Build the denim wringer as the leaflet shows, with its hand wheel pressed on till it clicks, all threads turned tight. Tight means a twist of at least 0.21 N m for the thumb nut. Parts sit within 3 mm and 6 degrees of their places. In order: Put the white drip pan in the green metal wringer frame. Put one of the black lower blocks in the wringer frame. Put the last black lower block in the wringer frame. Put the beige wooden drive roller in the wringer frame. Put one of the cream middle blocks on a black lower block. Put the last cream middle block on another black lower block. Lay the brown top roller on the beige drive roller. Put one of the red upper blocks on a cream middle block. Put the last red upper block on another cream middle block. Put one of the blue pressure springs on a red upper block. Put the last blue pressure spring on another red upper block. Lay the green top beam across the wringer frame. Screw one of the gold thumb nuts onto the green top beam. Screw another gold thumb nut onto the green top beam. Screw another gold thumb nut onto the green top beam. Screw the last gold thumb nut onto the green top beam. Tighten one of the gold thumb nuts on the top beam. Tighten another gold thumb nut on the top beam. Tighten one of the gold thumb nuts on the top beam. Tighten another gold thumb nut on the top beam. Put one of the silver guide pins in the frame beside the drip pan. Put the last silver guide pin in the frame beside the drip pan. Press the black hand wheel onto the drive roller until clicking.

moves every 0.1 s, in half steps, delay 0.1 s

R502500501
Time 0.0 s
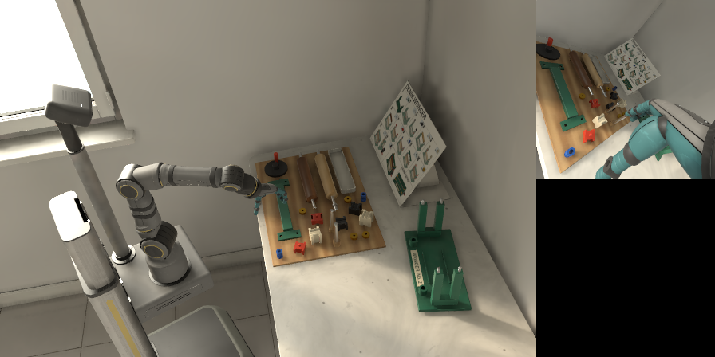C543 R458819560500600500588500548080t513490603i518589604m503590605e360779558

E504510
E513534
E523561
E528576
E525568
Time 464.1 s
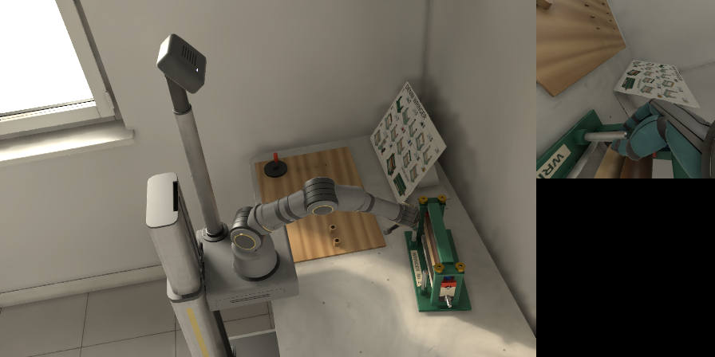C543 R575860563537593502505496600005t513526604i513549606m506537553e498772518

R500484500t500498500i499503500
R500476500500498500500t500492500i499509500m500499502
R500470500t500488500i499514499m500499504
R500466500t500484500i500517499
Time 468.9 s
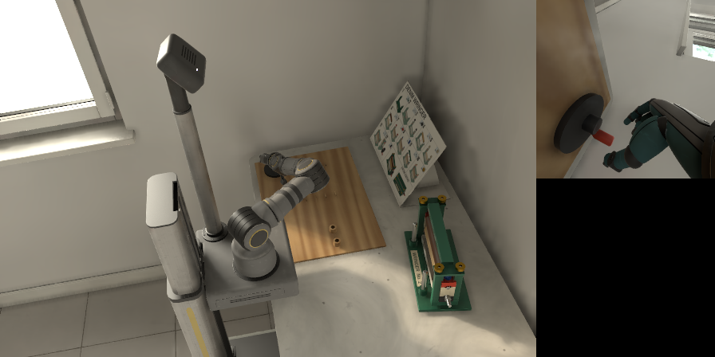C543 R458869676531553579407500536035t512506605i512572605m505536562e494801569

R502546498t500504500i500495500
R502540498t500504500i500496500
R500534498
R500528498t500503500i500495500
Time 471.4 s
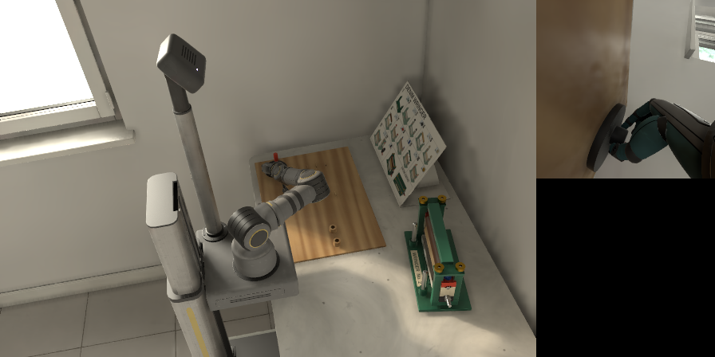C543 R458881676530553579407500536014t513520605i513558605m505536563e494812569

Rt500507498i501492498m500501499
Rt502522493i504478492m500500498
Rt504534484i506467483m500500497
Rt505537481i506465480
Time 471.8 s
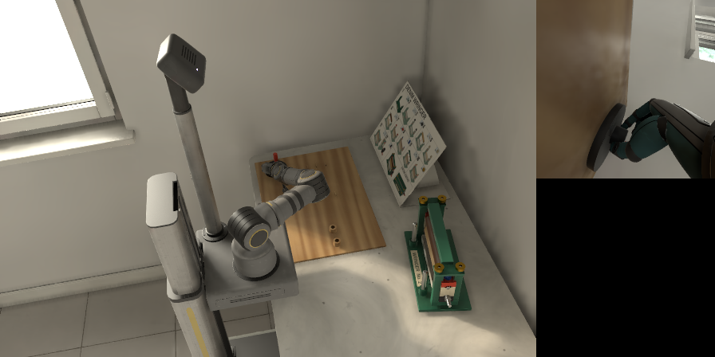C543 R458881676530553579407500536011t513522604i514555605m505536561e494812569

Rt504537481i505465480m500500497
hold
Rm500500497
hold
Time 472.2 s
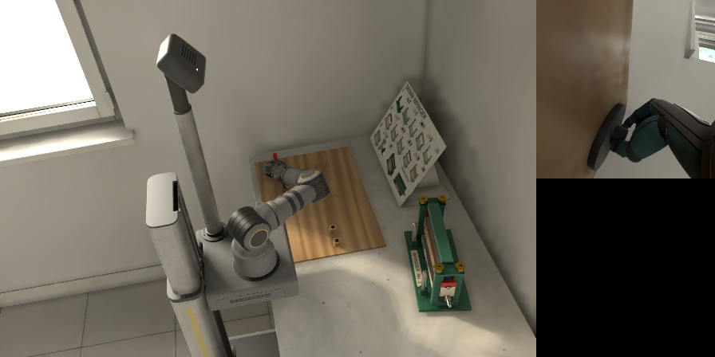C543 R458881676530553579407500536009t513524604i513555605m505536558e494812569

hold
Rt505536481m501500497
R500494498
R500478500500502500500
R500460500500504502500
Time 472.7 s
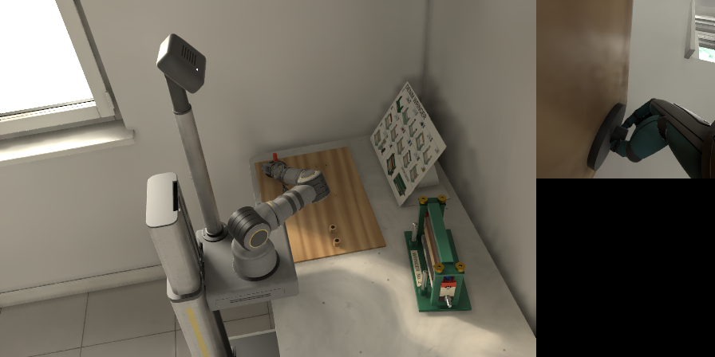C543 R458880676530553579407500536009t513524604i513555605m506536554e494812569

R504440498496510502500m500501499
R512428492492516504500
R531420479486528508500
R553420463482538512500
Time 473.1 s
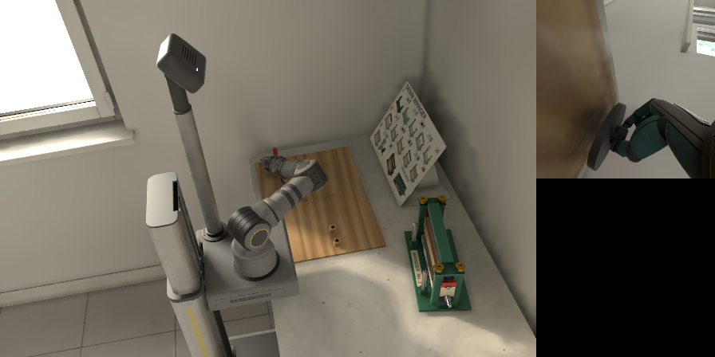C543 R459872676534556576409500541010t513524604i513555605m506537553e493802570

R582424444478550515500
R604432425473558519500e467366451
R620442411473564523500
R625452399473568527500
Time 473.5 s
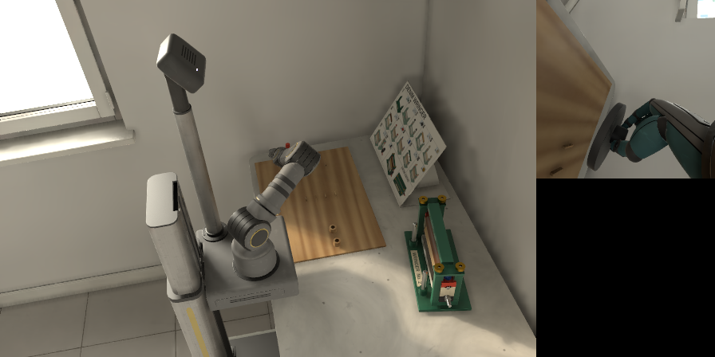C543 R469861668545566561420499560010t513524604i513555605m506537553e488780567

R627462393477570531500
R625468387479570533500
R621472383483572538500
R617472379485574540500
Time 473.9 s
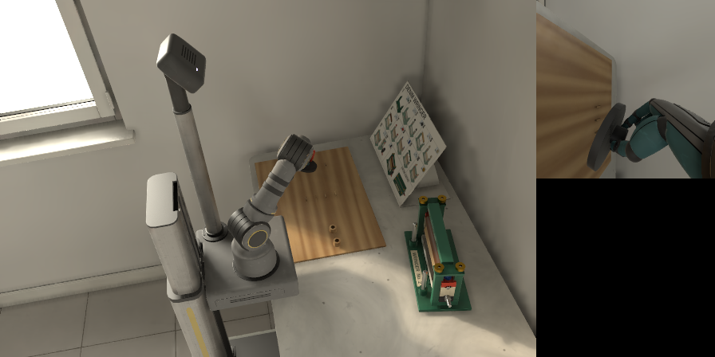C543 R489855651550580533448498585010t513524604i513555605m506537553e483764556

R612472373489576542500
R608472367493578544500
R602470361497580546500
R596468357503580546500
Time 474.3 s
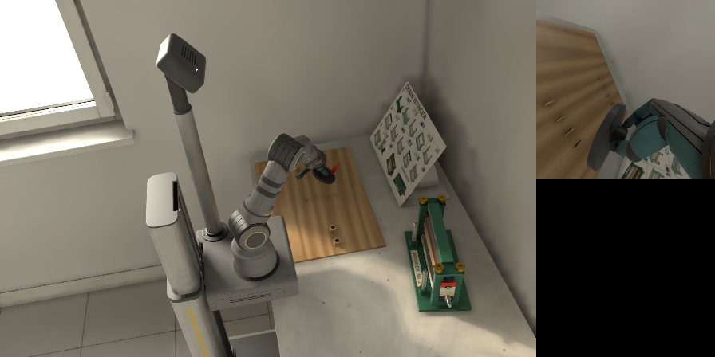C543 R508851628537593506492497600010t513524604i513555605m506537553e477755546

R588464352509582546500
R580462346513582546500
R570460342519582545500e446470442
R562458340523582541500
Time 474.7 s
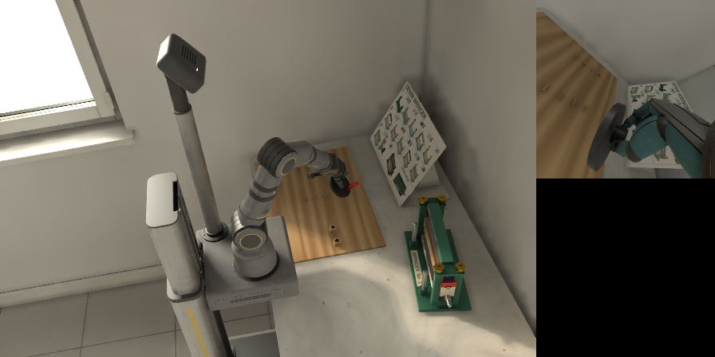C543 R522845604513599499538496592010t513524604i513555605m506537553e471749535

R554454337527580537500
R548454337529578533500
R543454335531574529500
R539454335533572523500
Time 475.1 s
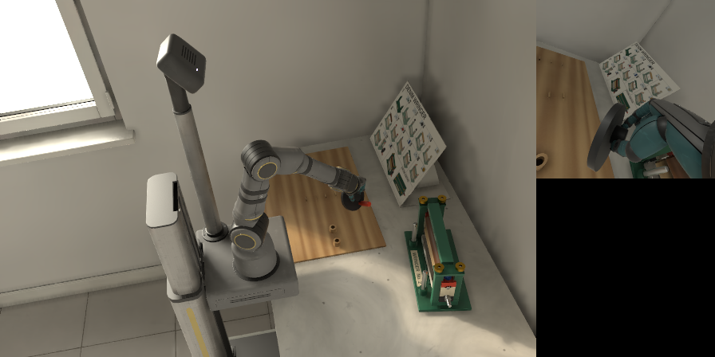C543 R530838579495599513575495566010t513524604i513555605m506537553e460745529

R537456333533568519500
R537458333534564515500
R539462333532560513500
R541466333530556509500
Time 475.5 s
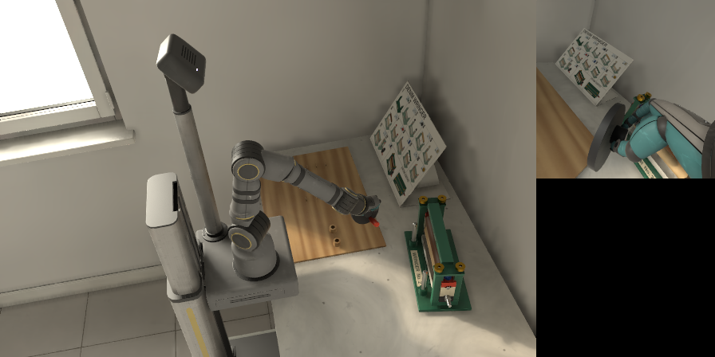C543 R535831553493594534594495533010t513524604i513555605m506537553e452743527

R543472335528552507500
R549480335526546503500
R554490337520536501500
R562498340512524500500
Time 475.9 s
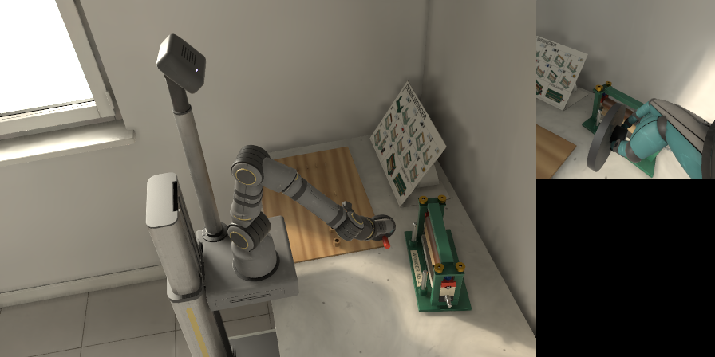C543 R542826527502587550600495504010t513524604i513555605m506537553e454743523

R570510344506514500500
R578522350
R586538360
R592554368
